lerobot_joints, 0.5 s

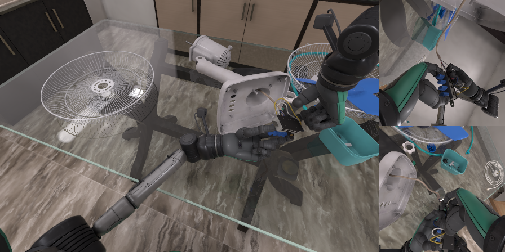R joints 71 47 -61 110 71 -105 131, 467 -146 189, -9 54 -84, 23 -81 -54, 0, tips 16 37 106, 21 51 108, 7 45 63, -10 43 56, -22 42 51. L joints 18 8 -33 83 124 -55 58, 431 -119 194, -14 -62 77, -34 76 56, 53, tips 11 -13 124, 26 -84 125, 6 -78 125, -10 -43 56, -22 -41 51. Torso joints 255. Camera 128 16 543, 62 14 -77, 20 -98 -2
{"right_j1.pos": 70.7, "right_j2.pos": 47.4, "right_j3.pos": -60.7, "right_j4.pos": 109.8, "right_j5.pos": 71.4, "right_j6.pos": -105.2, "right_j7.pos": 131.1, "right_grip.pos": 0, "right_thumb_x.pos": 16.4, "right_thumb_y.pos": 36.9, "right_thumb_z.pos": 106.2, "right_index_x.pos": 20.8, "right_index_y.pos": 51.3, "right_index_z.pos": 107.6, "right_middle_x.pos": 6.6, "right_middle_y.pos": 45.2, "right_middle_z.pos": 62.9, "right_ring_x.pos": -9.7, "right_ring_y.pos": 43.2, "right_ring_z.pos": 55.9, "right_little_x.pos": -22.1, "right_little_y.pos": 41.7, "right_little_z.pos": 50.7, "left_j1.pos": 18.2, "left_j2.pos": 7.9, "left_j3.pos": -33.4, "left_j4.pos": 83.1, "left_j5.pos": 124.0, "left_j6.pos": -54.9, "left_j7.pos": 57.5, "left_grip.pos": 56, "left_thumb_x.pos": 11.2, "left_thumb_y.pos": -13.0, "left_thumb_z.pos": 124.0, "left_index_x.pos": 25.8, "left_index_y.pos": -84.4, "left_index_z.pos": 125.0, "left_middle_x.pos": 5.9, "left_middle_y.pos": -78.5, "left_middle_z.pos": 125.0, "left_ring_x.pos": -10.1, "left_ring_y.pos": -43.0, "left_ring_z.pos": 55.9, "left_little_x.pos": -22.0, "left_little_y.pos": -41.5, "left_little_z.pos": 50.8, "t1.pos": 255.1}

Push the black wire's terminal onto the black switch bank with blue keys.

{"right_j1.pos": 70.6, "right_j2.pos": 47.3, "right_j3.pos": -60.8, "right_j4.pos": 109.6, "right_j5.pos": 71.3, "right_j6.pos": -105.1, "right_j7.pos": 131.1, "right_grip.pos": 5, "right_thumb_x.pos": 18.0, "right_thumb_y.pos": 32.9, "right_thumb_z.pos": 106.7, "right_index_x.pos": 17.3, "right_index_y.pos": 62.1, "right_index_z.pos": 108.0, "right_middle_x.pos": 6.6, "right_middle_y.pos": 43.5, "right_middle_z.pos": 73.8, "right_ring_x.pos": -9.6, "right_ring_y.pos": 38.9, "right_ring_z.pos": 64.3, "right_little_x.pos": -21.6, "right_little_y.pos": 39.9, "right_little_z.pos": 58.1, "left_j1.pos": 18.3, "left_j2.pos": 7.8, "left_j3.pos": -33.5, "left_j4.pos": 83.0, "left_j5.pos": 124.1, "left_j6.pos": -55.2, "left_j7.pos": 57.3, "left_grip.pos": 35, "left_thumb_x.pos": 17.7, "left_thumb_y.pos": -54.7, "left_thumb_z.pos": 112.0, "left_index_x.pos": 21.4, "left_index_y.pos": -55.6, "left_index_z.pos": 119.1, "left_middle_x.pos": 5.5, "left_middle_y.pos": -65.2, "left_middle_z.pos": 122.5, "left_ring_x.pos": -10.2, "left_ring_y.pos": -43.2, "left_ring_z.pos": 55.8, "left_little_x.pos": -21.7, "left_little_y.pos": -41.5, "left_little_z.pos": 50.7, "t1.pos": 255.1}
